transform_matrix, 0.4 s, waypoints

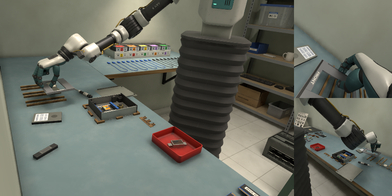R 415 -664 883, 17 -17 -97, 78 -57 24, 23, tips 15 25 125, 24 61 125, 6 64 126, -10 42 56, -22 41 51. Base. Camera 1118 -48 1226, -89 -21 -40, -27 96 9
matrix: 0.596 0.784 0.174 0.415 0.802 -0.573 -0.166 -0.664 -0.030 0.239 -0.971 0.883; gripper: 0.023; thumb: 0.015 0.025 0.125; index: 0.024 0.061 0.125; middle: 0.006 0.064 0.126; ring: -0.010 0.042 0.056; little: -0.022 0.041 0.051
base: 0.000 0.000 0.000

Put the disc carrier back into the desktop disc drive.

matrix: 0.198 0.977 0.080 0.412 0.975 -0.187 -0.120 -0.591 -0.102 0.102 -0.990 0.884; gripper: 0.008; thumb: 0.016 0.036 0.122; index: 0.023 0.056 0.124; middle: 0.006 0.058 0.123; ring: -0.010 0.041 0.057; little: -0.021 0.041 0.051
